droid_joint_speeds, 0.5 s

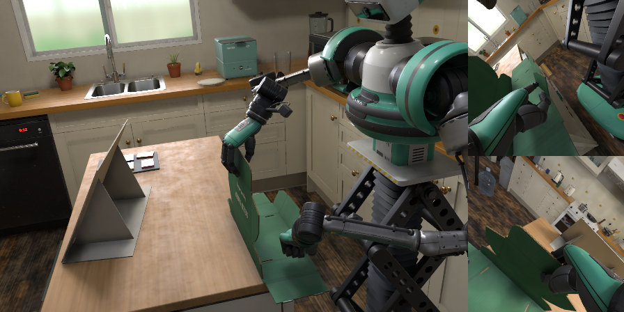R joints 67 37 -71 125 40 -89 67, 421 -24 1067, 2 1 -100, 98 20 2, 0, tips 16 47 122, 21 61 124, 3 58 125, -13 56 121, -28 59 110. L joints 1 41 -19 114 72 -79 -66, 317 153 869, 0 -1 -100, 6 100 -1, 0, tips 38 -83 86, 26 -142 100, 5 -41 64, -10 -38 58, -26 -36 55. Torso joints 360. Base. Camera 602 919 1516, -16 -91 -39, -98 20 -8

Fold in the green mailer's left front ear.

[0.00, 0.00, 0.00, 0.00, 0.00, 0.00, 0.00, 1.00, 0.000, 0.000, 0.000, 0.000, 0.000, 0.000, 0.000, 0.000, 0.000, 0.002, -0.002, -0.001, 0.000, 0.000, 0.000, 0.01, 0.07, 0.11, -0.13, 0.12, -0.01, -0.12, 1.00, 0.000, 0.000, 0.000, 0.000, 0.000, 0.000, 0.000, 0.000, 0.000, 0.000, 0.000, 0.000, 0.000, 0.000, 0.000, 0.000, 0.000, 0.000, 0.000]
